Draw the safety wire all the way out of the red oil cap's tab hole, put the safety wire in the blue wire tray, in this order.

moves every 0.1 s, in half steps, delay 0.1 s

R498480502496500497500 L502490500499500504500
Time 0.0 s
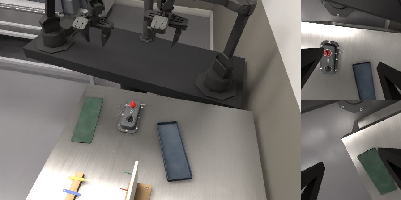C547 R452642457499600501595501468066 L518625436501600501595499468066

L496504497497506504500
L487526491498516502494
L477550483498526502500
L466570475496536499491
L460582468496542501500
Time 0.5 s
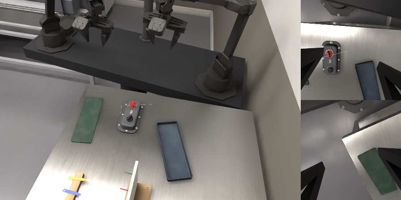C547 R452642457499600501595502468066 L517628435500600500592500461066

L458586465494544501500
L458586463494546501500
L459584461494546501493
L457584461496546501500
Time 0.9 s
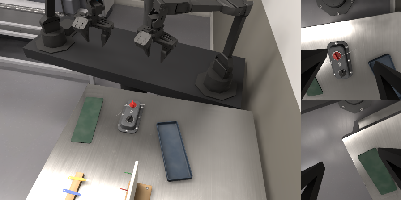C547 R452642457499600501595502468066 L510641431500600497580499440057

L457582461496546501497
L457582461496546501500
L457582461494546501496
L457584461493546503500
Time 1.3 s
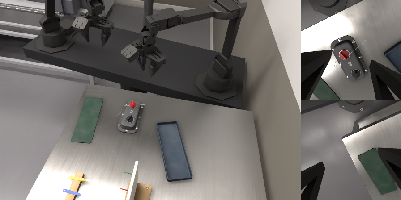C547 R452642457499600501595502468066 L504654425499600495561497421047

L454586462493546503497
L452586462495546503500
L452582462493546503500
L454572464493542505500
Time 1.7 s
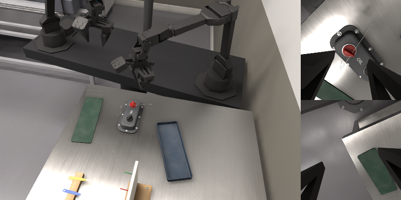C547 R452642457499600501595502468066 L497668420496600493539495408040

L458556467493536505500
L467536473495526505500
L477516481497514505497
L484500487497506505497
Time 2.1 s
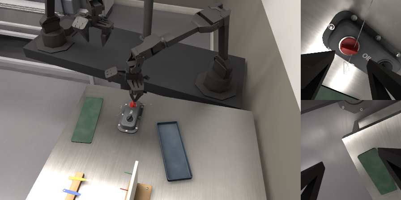C547 R452642457499600501595502468066 L491679415495600492518493402040

hold
hold
hold
L481494494497502504493
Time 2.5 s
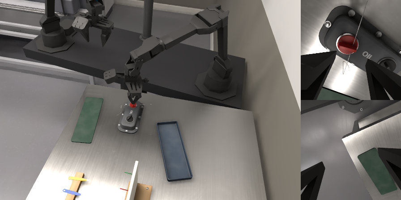C547 R452642457499600501595502468066 L490681414494599492516493401037

L469502494499504504483
L456512493499506504500
L448518494499506504500
L452520495
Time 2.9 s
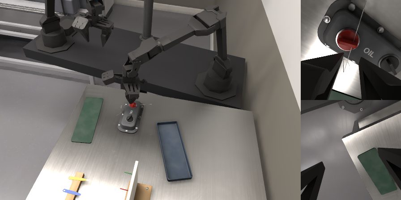C547 R452642457499600501595502468066 L487682414494599492514493401020

L458520494
L469516494
L474510495
hold
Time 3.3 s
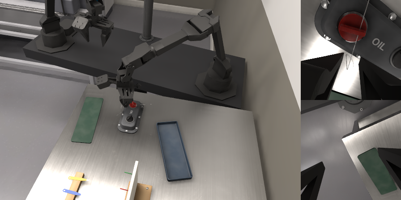C547 R452642457499600501595501468066 L482687413494600492513493401020

hold
hold
L488488500497500505480
hold
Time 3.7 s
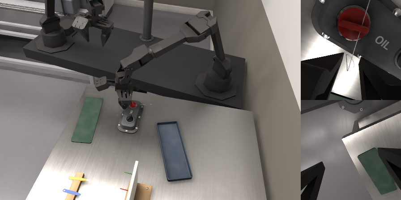C547 R452641457499600501595501468066 L481689413494600492513493401020

hold
hold
L492488498
hold
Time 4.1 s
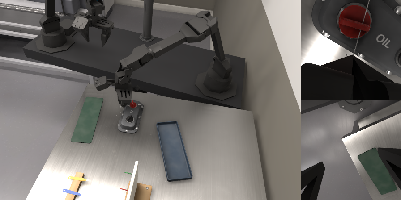C547 R452641457499600501595501468066 L481689413493599492513493401000

hold
L482472496496502509500
L473458495495502517500
L459444492493502525500
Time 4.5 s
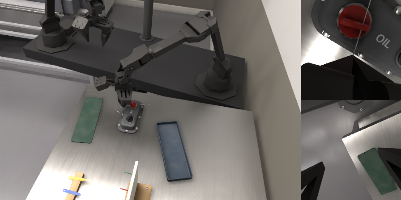C547 R452641457499600501595501468066 L481689413493599492513493401000

L447438489494502531500
L439450490495500526500
L434466491497498516500
L430478492
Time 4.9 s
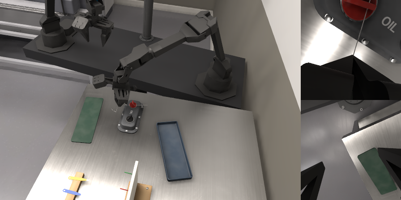C547 R452641457499600501595501468066 L475686412485598491513493401000

L428490494
L424484493
L426476491
L438458492499502504500
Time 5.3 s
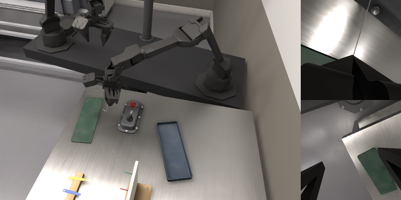C547 R452641457499600501595501468066 L465685410482598490514493401000

L457440491
L477426491
L491422492
L497438495499500506500
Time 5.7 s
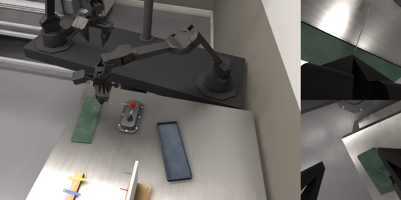C547 R452641457499600501595501468066 L458680409483598490514493401000

L499456496
hold
L497470495497500505500
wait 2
L515466485497490505500
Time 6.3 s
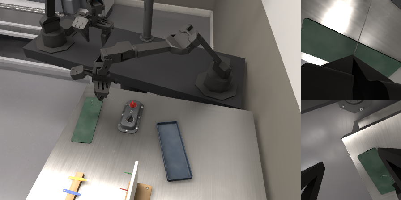C547 R452641457499600501595501468066 L458676409483598491513493401000

L534462472497478505500
L560450455496464507500
L579426442494456511500
L586416436491452513500
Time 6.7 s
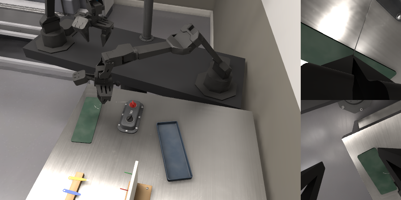C547 R452641457499600501595501468066 L462679406486599490522493403000

L591424432492450511500
L591436432492450509500
L593444433492450509500
L595448431492450509500
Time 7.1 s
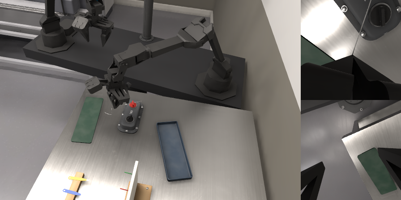C547 R452641457499600501595501468066 L476675397489598485547492412000

L597448432490448508500
L597448434490448508500
L596450436491448506500
L596452436493450507500
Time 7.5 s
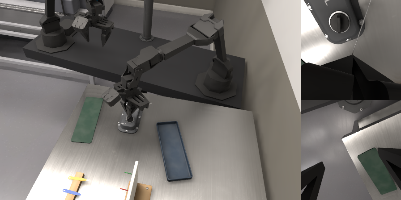C547 R452641457499600501595501468066 L491674387494598481569490429000

L599454432493450507500
L601456430493450505500
L603458431493448505500
L605460433493448503500
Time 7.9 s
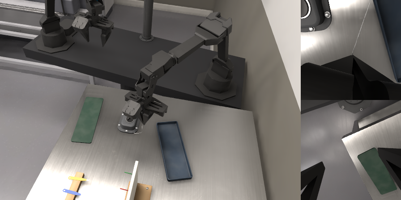C547 R452641457499600501595501468066 L505674377501598480586489450000

L603462435491448502500
L596474437491448502500
L585490439491450504500
L578510444493450503500
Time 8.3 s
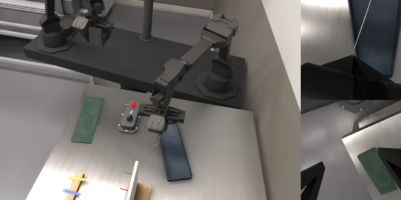C547 R452641457499600501595501468066 L520674367508598480596487476000

L569528449494450501500
L562542455496456499500
L550548465500464498500
L535534476500476498500
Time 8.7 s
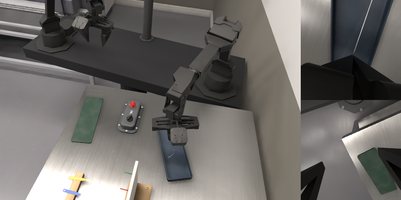C547 R452641457499600501595501468066 L531678360513597481599488503000

hold
hold
hold
hold
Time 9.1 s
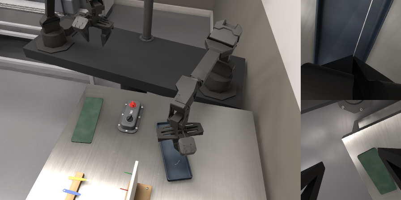C547 R452641457499600501595501468066 L536683358516597483598486513000

L503500496498502502500
L503508496498504502500
L504524499498506502500
L500538498498506500500
L489534496
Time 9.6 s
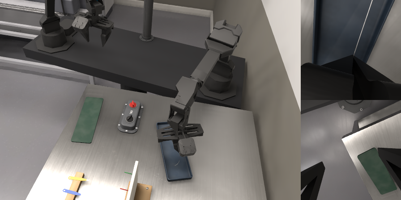C547 R452641457499600501595501468066 L536685357515597483598487511000

L475522493498502500500
L467512491496500501500
L464512487493500503500
L472512488
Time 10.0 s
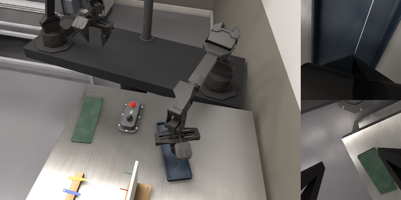C547 R452641457499600501595501468066 L534690357515597483599486510000

L478510489495502503500
L484502491
L487496491
hold
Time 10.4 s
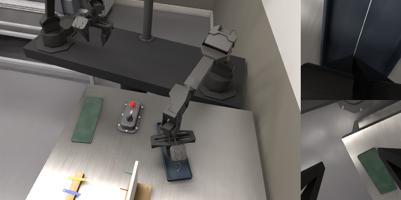C547 R452641457499600501595501468066 L531694357515597482599486510000

hold
L491488492495500503513
hold
hold
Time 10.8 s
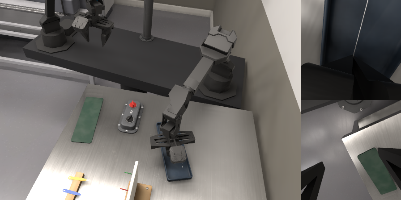C547 R452641457499600501595501468066 L531694357515597482599486510000

L491486494
L491482494
L491454494495502505500
L491420494493502507500
L493392496
